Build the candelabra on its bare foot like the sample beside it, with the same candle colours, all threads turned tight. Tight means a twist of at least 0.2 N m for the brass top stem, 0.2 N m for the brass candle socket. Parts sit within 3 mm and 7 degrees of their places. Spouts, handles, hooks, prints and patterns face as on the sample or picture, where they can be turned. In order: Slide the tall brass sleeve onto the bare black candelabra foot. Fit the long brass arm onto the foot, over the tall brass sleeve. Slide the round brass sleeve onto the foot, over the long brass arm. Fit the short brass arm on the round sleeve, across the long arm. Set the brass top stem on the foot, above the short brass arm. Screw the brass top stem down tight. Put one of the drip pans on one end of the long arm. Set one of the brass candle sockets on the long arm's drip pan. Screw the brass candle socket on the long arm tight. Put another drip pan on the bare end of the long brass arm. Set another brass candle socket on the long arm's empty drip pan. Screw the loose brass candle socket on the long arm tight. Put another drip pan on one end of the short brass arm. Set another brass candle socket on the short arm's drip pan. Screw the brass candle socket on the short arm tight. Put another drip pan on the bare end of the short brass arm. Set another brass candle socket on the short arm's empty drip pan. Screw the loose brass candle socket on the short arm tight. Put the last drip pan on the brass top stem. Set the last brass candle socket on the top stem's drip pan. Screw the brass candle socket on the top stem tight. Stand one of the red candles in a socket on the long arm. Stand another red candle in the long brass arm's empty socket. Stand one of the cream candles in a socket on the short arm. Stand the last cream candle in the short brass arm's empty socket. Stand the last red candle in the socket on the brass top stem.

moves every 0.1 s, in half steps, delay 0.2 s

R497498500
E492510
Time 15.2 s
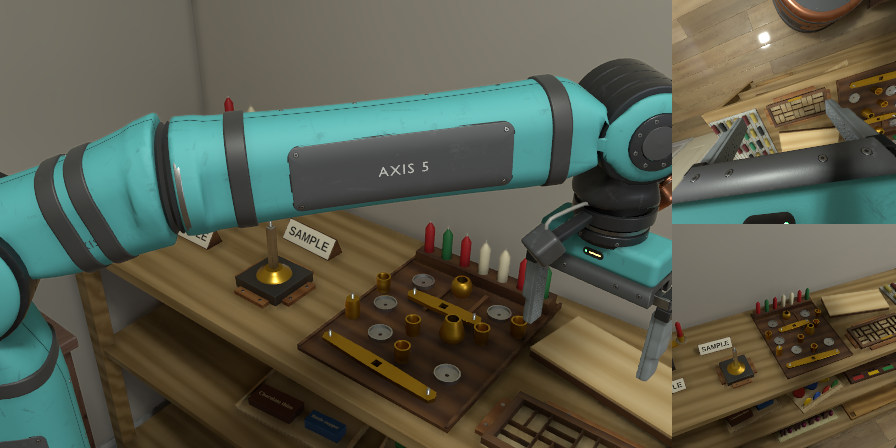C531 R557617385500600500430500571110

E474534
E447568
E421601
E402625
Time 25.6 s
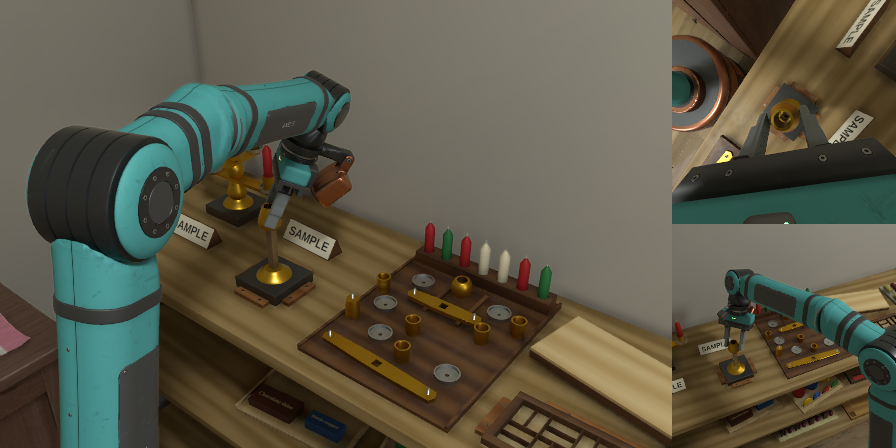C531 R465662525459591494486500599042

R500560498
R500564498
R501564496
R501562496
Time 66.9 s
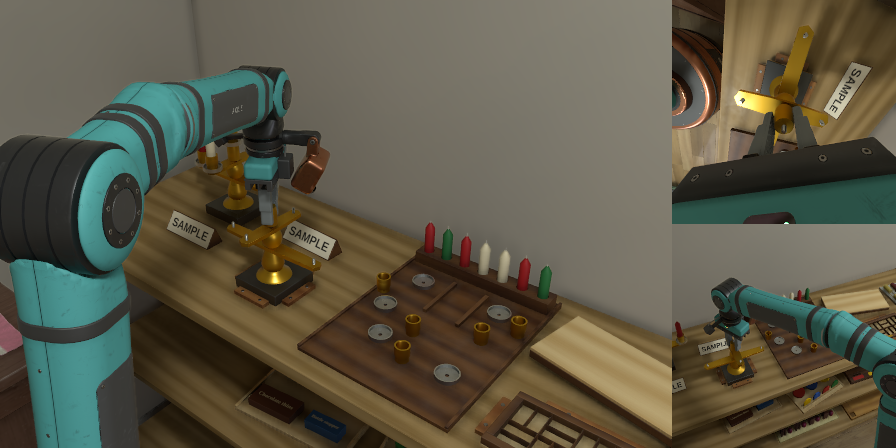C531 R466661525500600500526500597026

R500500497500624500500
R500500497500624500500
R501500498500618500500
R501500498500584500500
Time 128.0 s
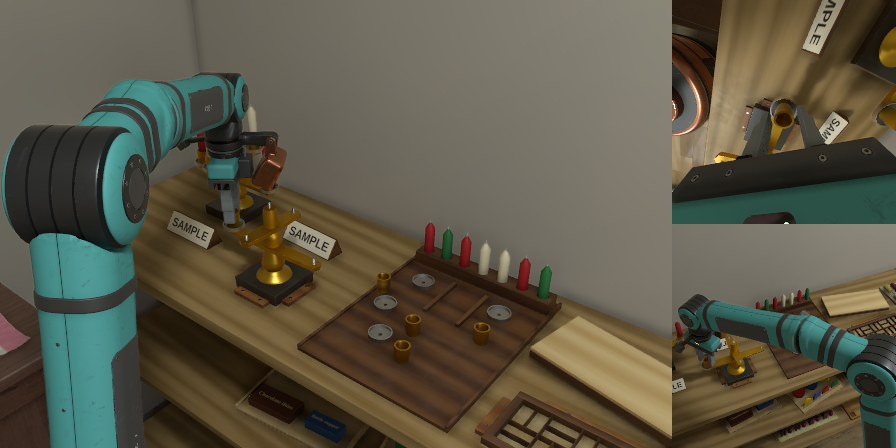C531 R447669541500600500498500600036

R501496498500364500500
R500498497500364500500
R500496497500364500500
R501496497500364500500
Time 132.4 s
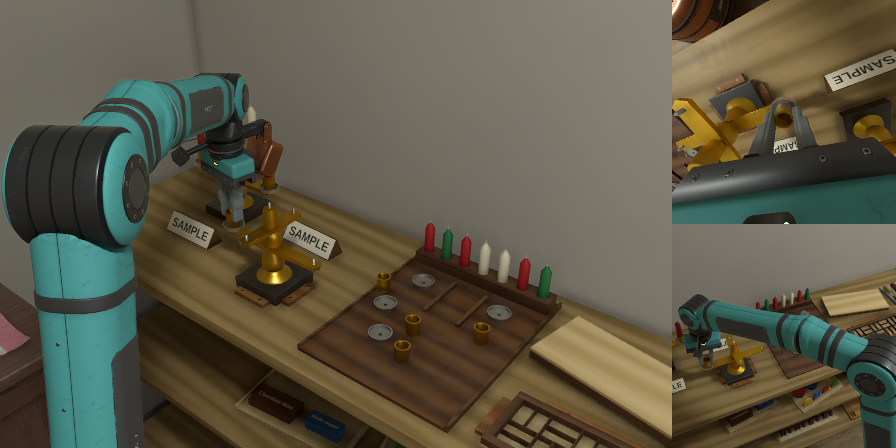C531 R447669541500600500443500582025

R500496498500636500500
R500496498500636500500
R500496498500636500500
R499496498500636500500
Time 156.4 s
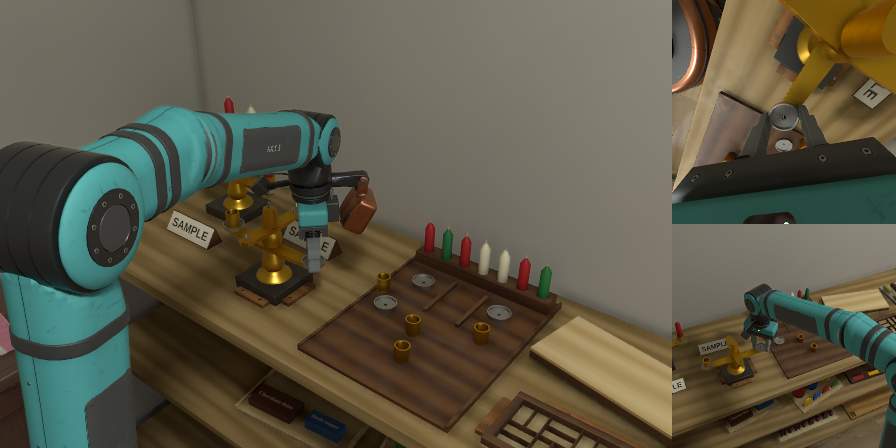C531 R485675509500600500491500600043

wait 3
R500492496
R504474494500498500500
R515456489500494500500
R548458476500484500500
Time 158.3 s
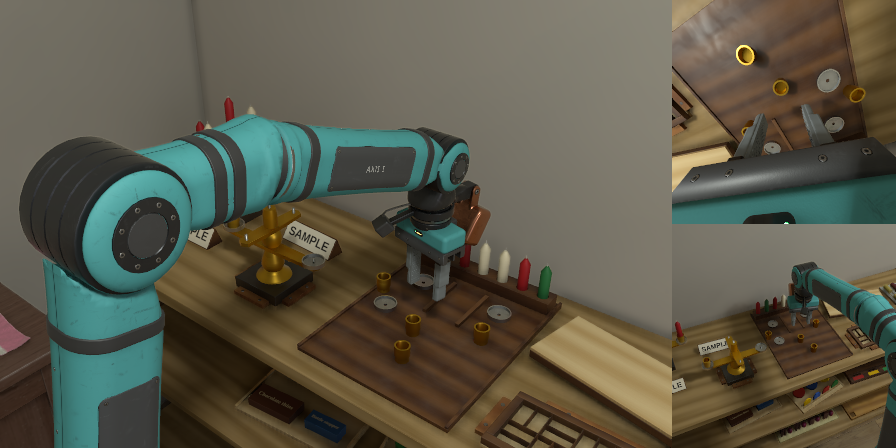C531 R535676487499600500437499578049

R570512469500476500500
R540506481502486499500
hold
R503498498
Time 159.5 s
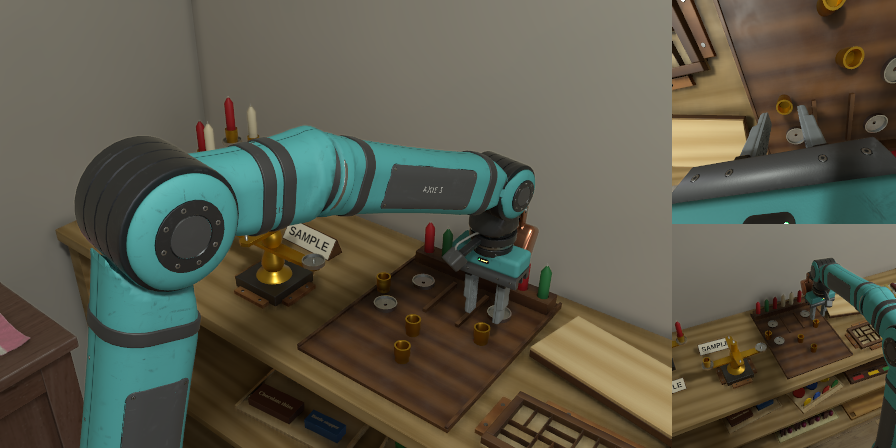C531 R555682479500600500421500561038

R499530498
R499518498
hold
hold
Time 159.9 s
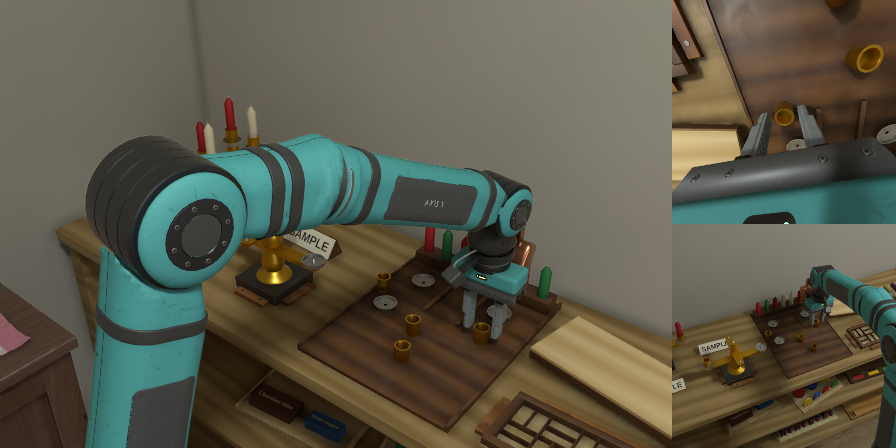C531 R555690479500600500421500561038

hold
R497496500500500500462
hold
hold
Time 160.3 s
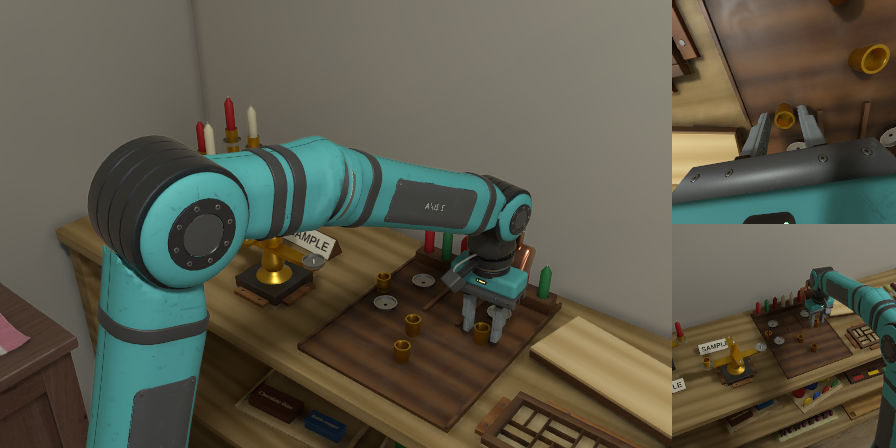C531 R555690479500600500421500561038

hold
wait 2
R492478503500496500500
R480460507500490500500
R456450518500478500500
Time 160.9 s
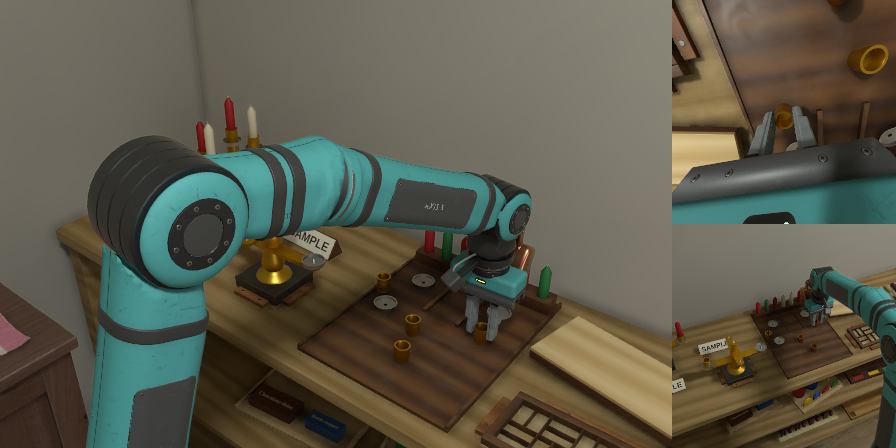C531 R554690479500600500421500561025

R431452528500468500500
R414458534500460500500
R410462536500458500500
R408466536500458500500
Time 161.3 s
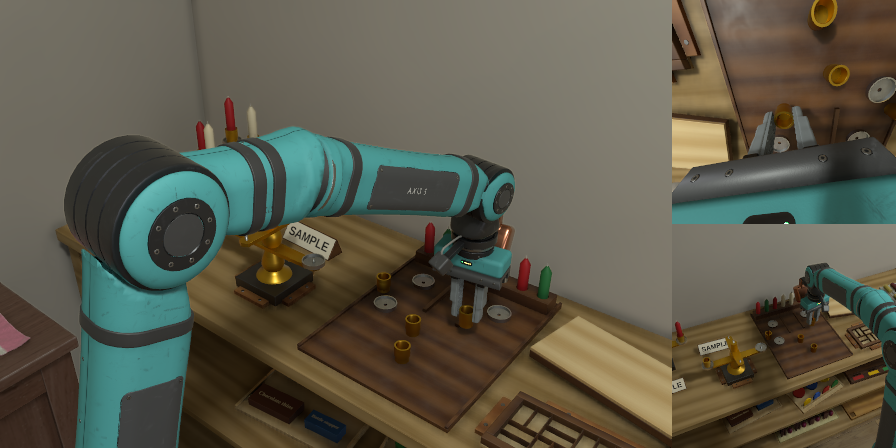C531 R546683482500600500413500549025

R409466538501458502500
R412464538501456502500
R413464538502456501500
R412464536502456500500
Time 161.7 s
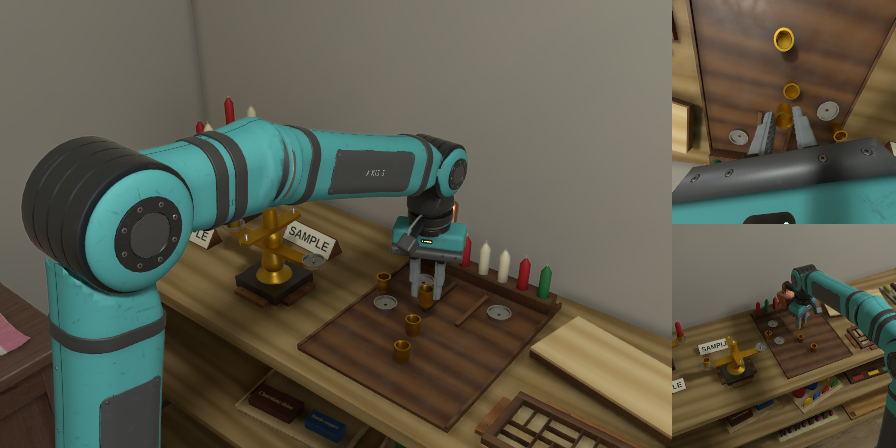C531 R530677489500600499403500525025

R410466535500458500500
R409464537500458500500
R410466537500458502500
R412466537500458502500
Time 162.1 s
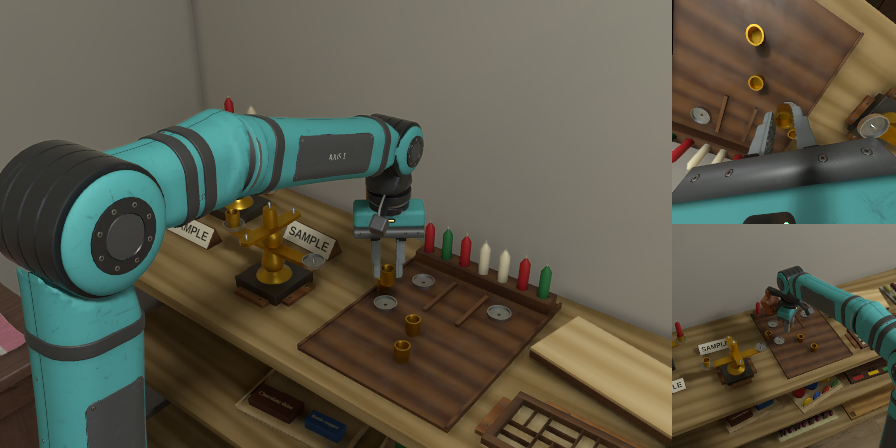C531 R515671496501600500400501498025

R411466536502458502500
R412464536502458500500
R413466534502458500500
R425470530500464500500
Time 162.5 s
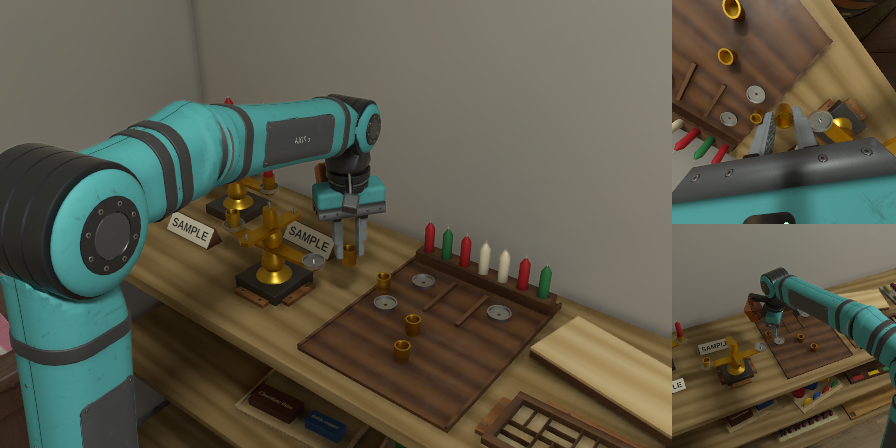C531 R497665504500600500405500469025

R441478524499472502500
R465488512499484502500
R487498504
hold
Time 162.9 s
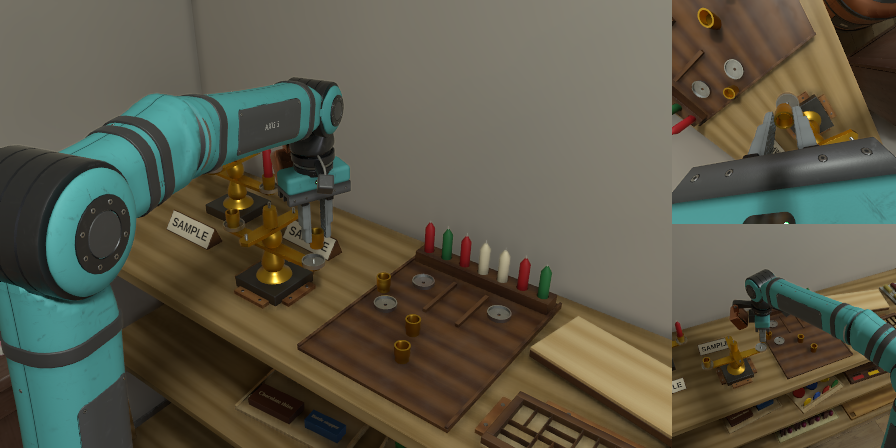C531 R486661508500600500412500452025

hold
hold
R499496497
hold
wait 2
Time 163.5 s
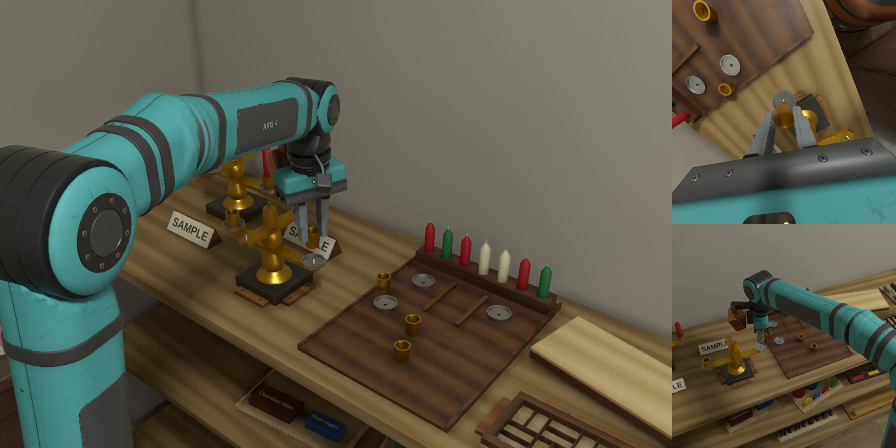C531 R485661509500600500413500451025

hold
R500496496
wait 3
R501514498
R502528497
R502534497
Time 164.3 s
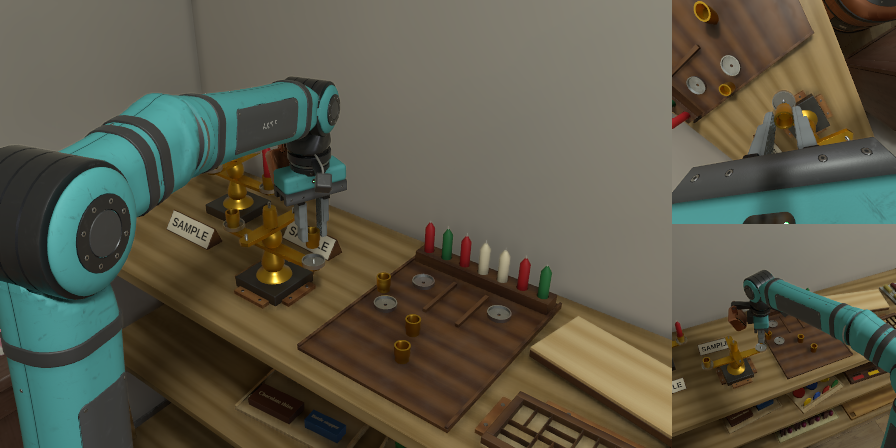C531 R486661508500600500413500451025

R501528498
R499522497
R499518497
hold
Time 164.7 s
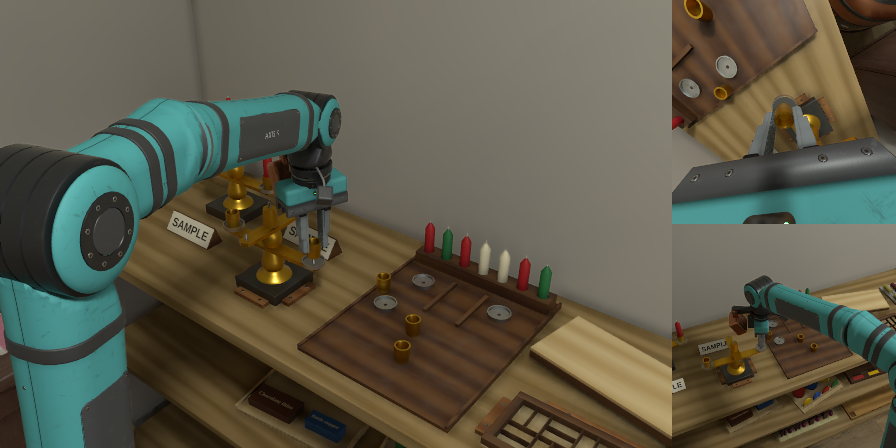C531 R486667508500600500413500451025

hold
hold
R499500497500542500500
R499500497500584500500
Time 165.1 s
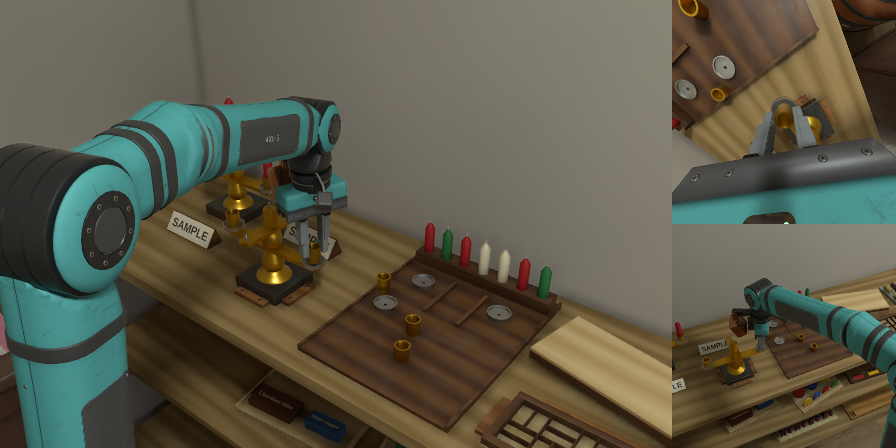C531 R486669508500600500413500451025

R499500497500616500500
R499500497500622500500
R500500498500624500500
R500500498500626500500
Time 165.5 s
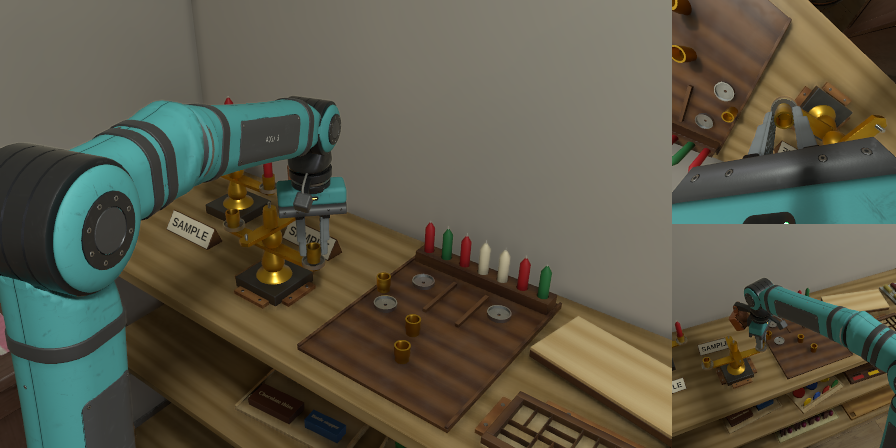C531 R486669508500600500400500498025

R499500498500626500500
R499500498500626500500
R500500497500626500500
R500500497500626500500
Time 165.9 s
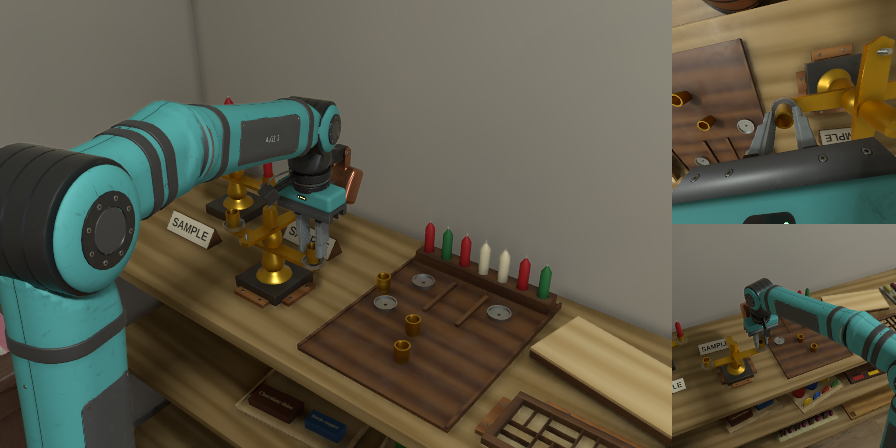C531 R486669508500600500426500567025

R499500497500626500500
R501500498500624500500
R500500498500624500500
R500500498500626500500
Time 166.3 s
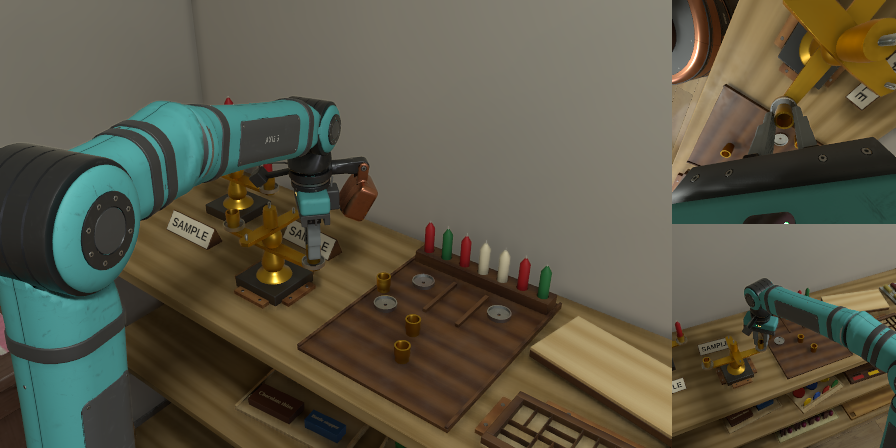C531 R485669508500600500503500600025

R502500498500626498500
R501500497500626500500
R501500497500624500500
R501500496500626500500
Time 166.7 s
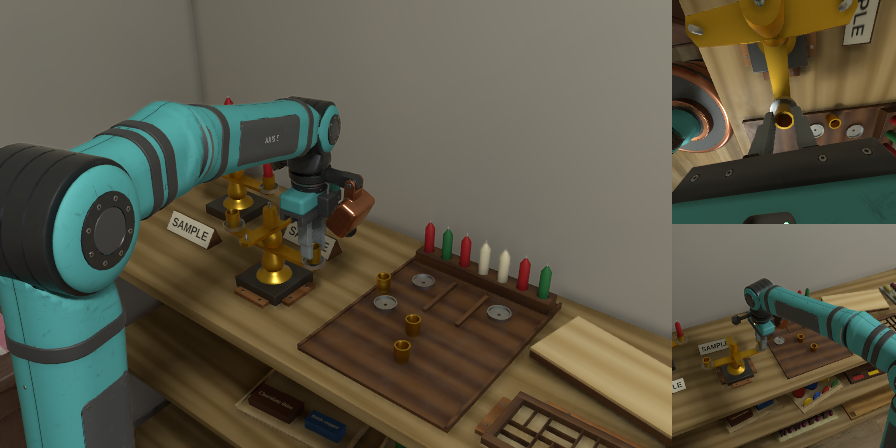C531 R485669509500600500564500577025

R501500496500626500500
R502500496500618500500
R501500496500582500500
R500500496500542500500
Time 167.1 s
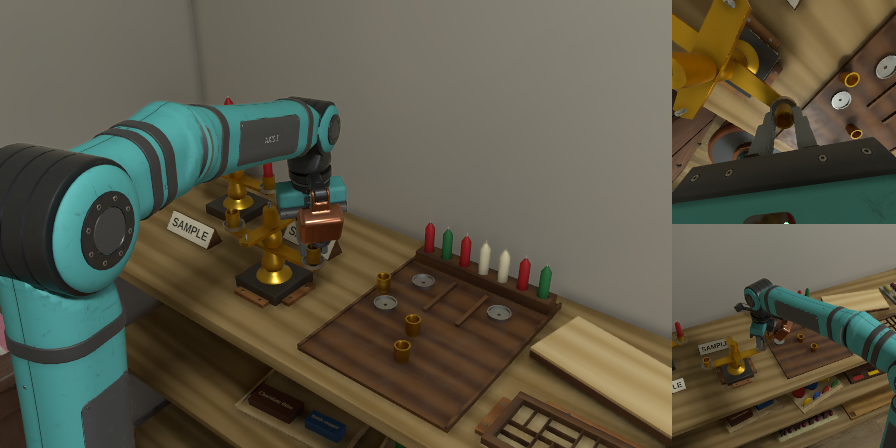C531 R486669509500600501599500511025

hold
hold
hold
R500496498
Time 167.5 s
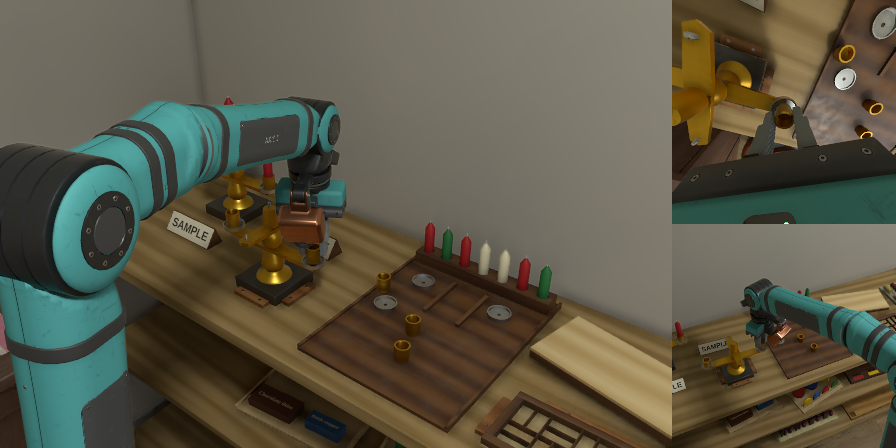C531 R486669509500600500599500484025

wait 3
R499498496500454500510
R499498496500408500500
R500498496500374500500
R500498496500366500500
R501498496500364500500
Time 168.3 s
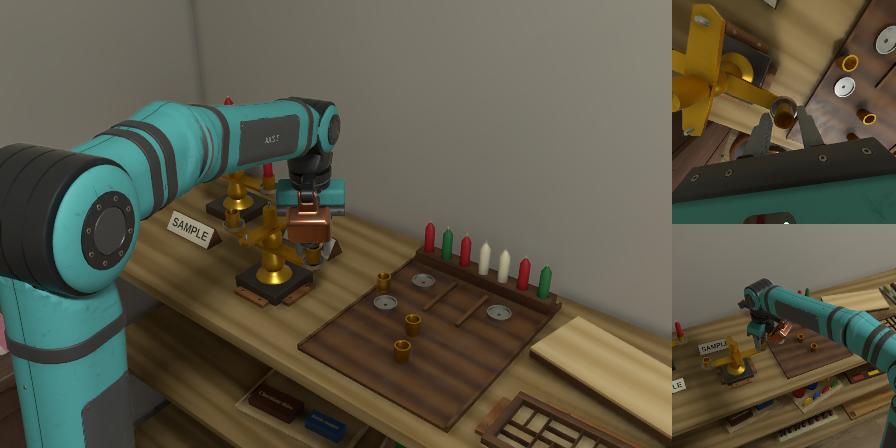C531 R486669508500600500600500507035

R499496497500364500500
R500496497500364500500
R499496498500364500500
R501498497502364499500
